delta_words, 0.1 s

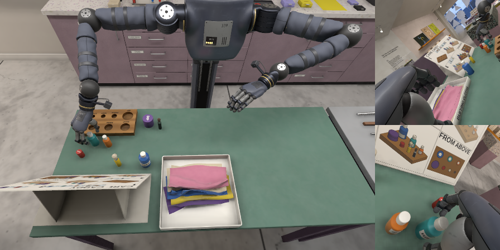R -412 765 495, 1 100 0, -46 0 -89, 56, tips 15 12 124, 24 83 126, 7 83 125, -10 40 66, -21 39 59. L 220 621 561, -44 84 -32, 71 54 45, 65, tips 15 -7 124, 21 -87 126, 4 -87 125, -12 -88 121, -27 -89 109. Base. Camera 826, 2 80 59, 100 -3 0

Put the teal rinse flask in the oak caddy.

R down 2 tipaway 0 open 1t500499500i500500500m499501500r500500500l501500500 L right 0 open 1t500500500i500500500m500500500r500500500l500499500 B500500500
